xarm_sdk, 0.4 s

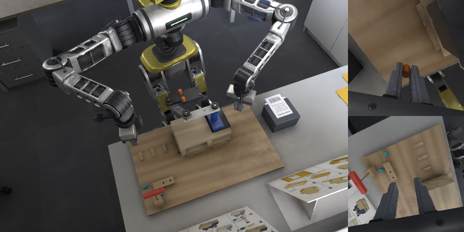R 430 -366 301, 0 0 -100, -94 34 0, 28. L 420 103 99, 1 0 -100, -79 -61 0, 13. Base. Camera 914 -377 1109, -51 18 -84, 48 87 -10
right.set_servo_cartesian([430.3, -366.2, 301.3, -180.0, -0.3, -109.8])
right.set_gripper_position(214)
left.set_servo_cartesian([419.5, 103.0, 98.7, -179.9, -0.4, -52.6])
left.set_gripper_position(100)
base.move(0.0, 0.0, 0.0)

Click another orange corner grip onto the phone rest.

right.set_servo_cartesian([430.4, -366.0, 301.4, -180.0, -0.2, -109.8])
left.set_servo_cartesian([398.4, 44.6, 179.6, -179.6, 0.0, -59.0])
left.set_gripper_position(0)
